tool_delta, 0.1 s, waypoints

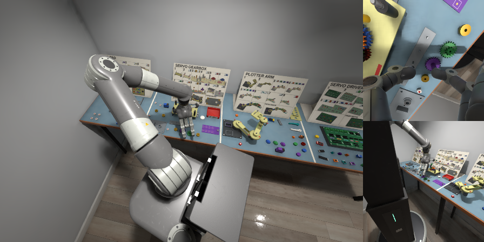R 16 810 539, 1 100 -4, 27 -5 -96, 29, tips 0 -27 158, 30 121 161, 0 25 160, -30 123 158. Base. Head -64 56. Camera 874, 0 83 56, 100 0 0

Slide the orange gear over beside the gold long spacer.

R526446478500499523503t500498500i500504496m500501500r500501499 B500500500 E501500
